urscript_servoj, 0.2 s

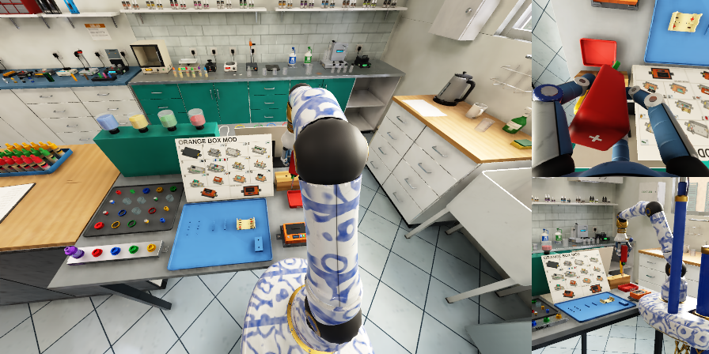R joints -24 20 -31 89 12 74 -73, 520 3 249, 0 2 -100, 44 90 2, 24, tips 0 -47 146, 4 5 145, -5 4 145. Torso joints 592. Base. Camera 20 144 716, 68 -6 -73, -9 -100 0
servoj([-0.4157, 0.3535, -0.5485, 1.5563, 0.2084, 1.2844, -1.2779])
rq_move(212)
set_thumb([0.000, -0.047, 0.146])
set_index([0.004, 0.005, 0.145])
set_middle([-0.005, 0.004, 0.145])
set_torso([0.592])
set_base([0.000, 0.000, 0.0000])

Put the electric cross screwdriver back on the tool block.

servoj([-0.3290, 0.4917, -0.4819, 1.3470, 0.2438, 1.3524, -1.4842])
rq_move(186)
set_thumb([0.000, -0.003, 0.129])
set_index([-0.034, -0.020, 0.096])
set_middle([0.034, -0.019, 0.099])
